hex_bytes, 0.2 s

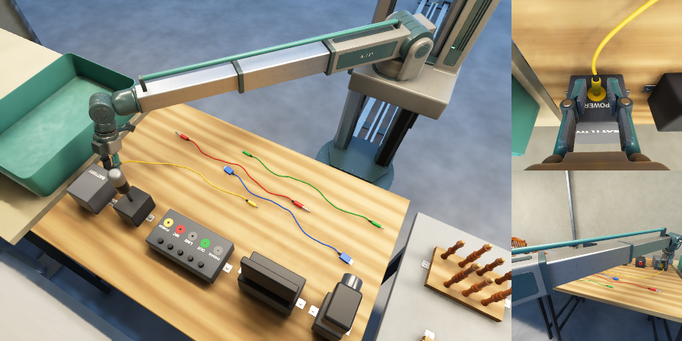R -481 901 626, -16 95 -27, 87 0 -49, 28. Base. Camera 954, -1 83 56, 100 1 0

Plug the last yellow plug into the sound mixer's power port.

80681876C800800800B61800800800
